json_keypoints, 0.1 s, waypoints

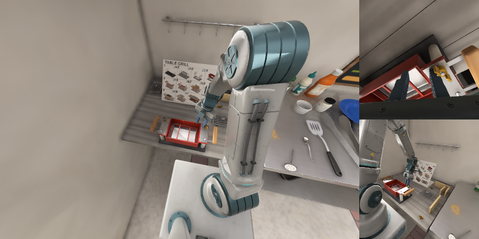R 403 113 116, -18 11 -98, -51 -86 0, 36. Base. Camera -7 164 717, 56 11 -82, 19 -98 0
{"arm": {"points": [423.7, 99.8, 233.3, 417.0, 137.0, 116.0, 388.3, 89.0, 115.8]}, "base": [0.0, 0.0, 0.000]}

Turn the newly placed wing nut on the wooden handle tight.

{"arm": {"points": [442.7, 77.8, 233.4, 436.4, 115.2, 116.2, 407.8, 67.3, 115.7]}, "base": [0.1, 0.0, 0.000]}
